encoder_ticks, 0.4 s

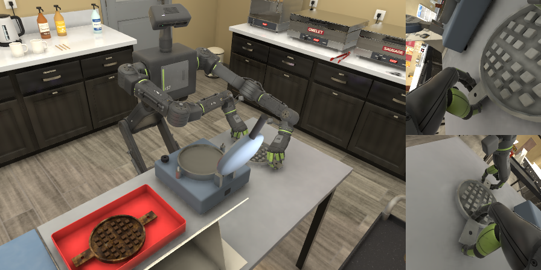R joints 76 -8 -94 89 39 -92 97, 429 155 21, 0 0 -100, 100 2 0, 59, tips 15 9 125, 23 82 126, 6 83 125, -9 40 61, -21 39 55. L joints 68 20 -53 41 89 -67 -89, 671 160 18, 34 1 -94, -1 100 0, 31, tips 15 -24 124, 23 -70 125, 7 -71 125, -10 -40 63, -21 -40 57. Torso joints 354. Base. Camera 1234 -796 877, -62 55 -56, 64 77 4
2911,1958,975,3061,2491,1001,3152,59,15,9,125,23,82,126,6,83,125,-9,40,61,-21,39,55,2825,2277,1444,2511,3061,1281,1033,31,15,-24,124,23,-70,125,7,-71,125,-10,-40,63,-21,-40,57,354,0,0,2048

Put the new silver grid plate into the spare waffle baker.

2923,1957,991,3069,2503,986,3146,44,16,20,124,23,75,125,6,76,124,-9,40,59,-21,40,52,2835,2283,1446,2528,3058,1269,1052,17,16,-35,122,23,-66,124,7,-65,124,-10,-40,59,-21,-40,55,354,0,0,2048
